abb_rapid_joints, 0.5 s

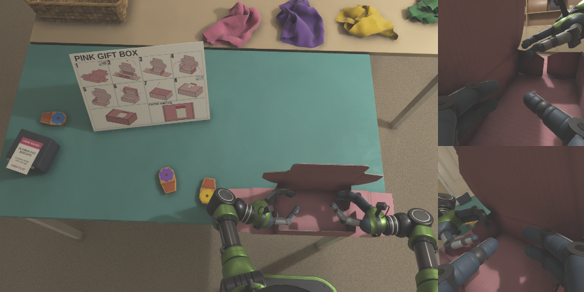R joints 13 -2 58 82 -106 -13, 426 -59 96, 53 82 -20, 76 -57 -30, 28, tips 0 -23 146, 12 22 147, -12 23 147. L joints 15 3 54 60 -107 -41, 424 79 75, 41 -89 -19, -91 -38 -17, 28, tips 0 23 145, 12 -22 146, -12 -22 147. Torso joints 774. Base. Camera 131 297 1309, 36 2 -93, 4 -100 0
T_ROB_R: MoveAbsJ [12.6,-1.9,58.4,82.2,-105.6,-13.0], vmax, fine, tool0;
T_ROB_R: g_MoveTo 28.4;
T_ROB_R: Set_thumb [0.0,-23.2,145.5];
T_ROB_R: Set_index [11.5,22.0,146.9];
T_ROB_R: Set_middle [-11.5,22.6,146.9];
T_ROB_L: MoveAbsJ [14.9,3.4,54.2,59.9,-106.6,-41.2], vmax, fine, tool0;
T_ROB_L: g_MoveTo 28.1;
T_ROB_L: Set_thumb [0.0,23.0,145.5];
T_ROB_L: Set_index [11.5,-21.9,146.5];
T_ROB_L: Set_middle [-11.5,-22.4,146.6];
Set_torso [773.6];
Set_base [0.0,0.0,0.0];

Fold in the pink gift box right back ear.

T_ROB_R: MoveAbsJ [12.5,-0.7,55.8,82.7,-106.2,-13.5], vmax, fine, tool0;
T_ROB_R: g_MoveTo 33.4;
T_ROB_R: Set_thumb [0.0,-23.5,145.6];
T_ROB_R: Set_index [11.5,22.4,147.0];
T_ROB_R: Set_middle [-11.5,31.7,147.9];
T_ROB_L: MoveAbsJ [13.3,3.9,52.0,61.5,-105.3,-42.8], vmax, fine, tool0;
T_ROB_L: g_MoveTo 27.7;
T_ROB_L: Set_thumb [0.0,23.5,145.6];
T_ROB_L: Set_index [11.5,-21.8,146.6];
T_ROB_L: Set_middle [-11.5,-21.4,146.5];
